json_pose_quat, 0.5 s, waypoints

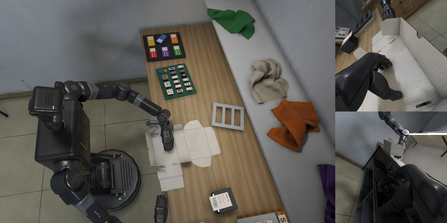R 382 -337 745, 13 57 -81, 18 79 58, 96, tips 15 -10 124, 21 102 125, 4 104 125, -13 104 121, -27 101 104. L 480 29 817, 0 -1 -100, -5 100 -1, 77, tips 15 0 124, 21 -92 126, 4 -91 125, -13 -93 122, -27 -93 108. Base. Camera 363 -472 2234, 11 46 -88, 98 -17 3
{"right": {"position": [0.382, -0.337, 0.745], "rotation": [0.035, 0.106, 0.946, 0.304], "gripper": 0.096, "thumb": [0.015, -0.010, 0.124], "index": [0.021, 0.102, 0.125], "middle": [0.004, 0.104, 0.125], "ring": [-0.013, 0.104, 0.121], "little": [-0.027, 0.101, 0.104]}, "left": {"position": [0.480, 0.029, 0.817], "rotation": [0.001, -0.027, 1.000, -0.005], "gripper": 0.077, "thumb": [0.015, 0.000, 0.124], "index": [0.021, -0.092, 0.126], "middle": [0.004, -0.091, 0.125], "ring": [-0.013, -0.093, 0.122], "little": [-0.027, -0.093, 0.108]}, "base": [0.000, 0.000, 0.000]}

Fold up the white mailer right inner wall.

{"right": {"position": [0.383, -0.294, 0.750], "rotation": [0.036, 0.105, 0.942, 0.316], "gripper": 0.095, "thumb": [0.015, -0.007, 0.125], "index": [0.021, 0.103, 0.125], "middle": [0.004, 0.103, 0.125], "ring": [-0.013, 0.103, 0.121], "little": [-0.028, 0.100, 0.104]}, "left": {"position": [0.478, 0.031, 0.807], "rotation": [-0.001, -0.027, 1.000, -0.008], "gripper": 0.075, "thumb": [0.015, -0.002, 0.125], "index": [0.021, -0.092, 0.125], "middle": [0.004, -0.093, 0.126], "little": [-0.027, -0.095, 0.107]}}
